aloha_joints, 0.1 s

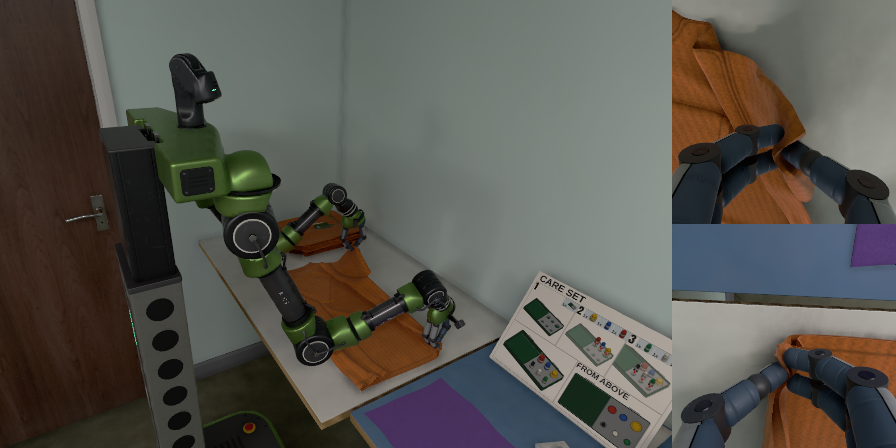R joints 16 16 99 16 -78 158, 606 -337 47, 2 0 -100, -99 -14 -2, 0, tips 0 -5 143, 12 8 144, -12 9 144. L joints -3 22 105 12 -87 165, 629 169 131, 4 0 -100, 93 -36 4, 0, tips 0 6 143, 12 -8 144, -12 -8 144. Torso joints 564. Base. Camera -210 -1059 919, 48 77 -42, 86 -52 3
[-0.055, 0.392, 1.837, 0.201, -1.514, 2.882, 0.00, 0.000, 0.006, 0.143, 0.012, -0.008, 0.144, -0.012, -0.008, 0.144, 0.272, 0.284, 1.736, 0.271, -1.353, 2.760, 0.00, 0.000, -0.005, 0.143, 0.012, 0.008, 0.144, -0.012, 0.009, 0.144, 0.564, 0.000, 0.000, 0.000]

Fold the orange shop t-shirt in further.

[-0.054, 0.397, 1.793, 0.202, -1.478, 2.873, 0.00, 0.000, -0.009, 0.135, 0.012, 0.002, 0.139, -0.012, 0.002, 0.140, 0.268, 0.301, 1.699, 0.266, -1.352, 2.762, 0.00, 0.000, 0.009, 0.136, 0.012, -0.002, 0.139, -0.012, -0.002, 0.139, 0.564, 0.000, 0.000, 0.000]
